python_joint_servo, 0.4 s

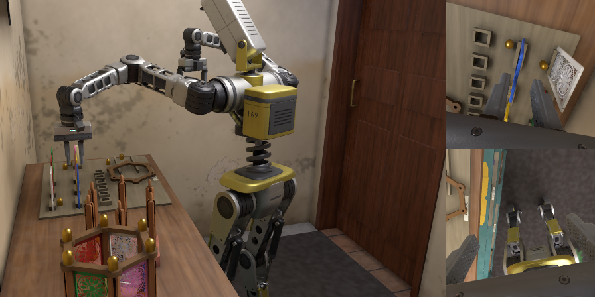R joints 113 13 -80 99 114 -101 89, 341 9 331, 0 0 -100, 0 -100 0, 110. L joints 104 10 97 102 78 78 46, 253 567 165, 0 0 -100, 41 91 0, 27. Torso joints 468. Base. Camera -1016 1147 633, 68 -67 -30, -69 -72 3
right.servo_j([1.966, 0.235, -1.401, 1.721, 1.998, -1.758, 1.559])
right.gripper.move(0.110)
left.servo_j([1.821, 0.183, 1.701, 1.772, 1.356, 1.356, 0.810])
left.gripper.move(0.027)
torso.move(0.468)
base.move(0.000, 0.000, 0.000)

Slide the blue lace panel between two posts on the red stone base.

left.servo_j([1.800, 0.186, 1.730, 1.773, 1.383, 1.334, 0.805])
